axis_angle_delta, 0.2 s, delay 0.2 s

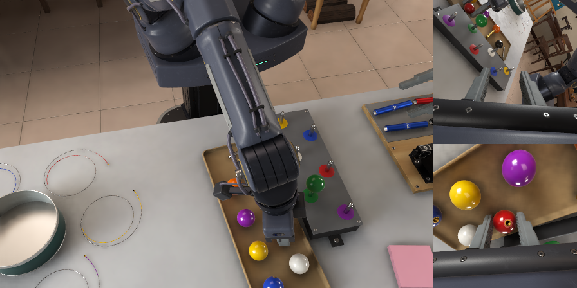R 658 -131 25, 11 21 -97, -90 43 0, 35. L 571 154 186, -23 -88 -42, -68 -16 72, 45. Camera 870 -350 664, -56 22 -80, 37 93 0

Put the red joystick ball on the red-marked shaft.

right position: 0.0 0.0 0.2; rotation: -0.54 0.84 -0.01 0.1; gripper: 2.4
left position: 0.0 -0.1 0.0
